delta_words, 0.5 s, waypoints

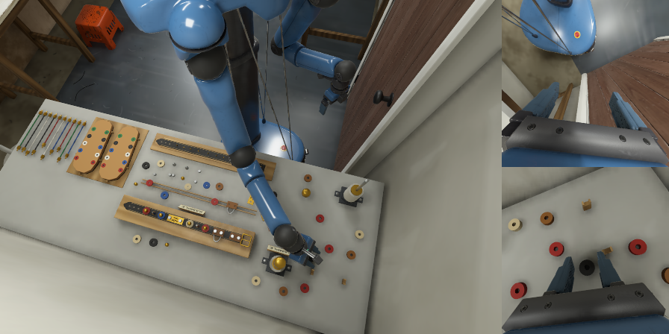R 186 1111 48, 51 82 -26, -47 0 -89, 44. L 309 1078 689, 0 100 0, 80 0 59, 94. Base. Camera 1953, -4 94 35, 100 4 0

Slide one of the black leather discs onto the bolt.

R down 23 away 2 tipaway 0 L right 0 B500500500
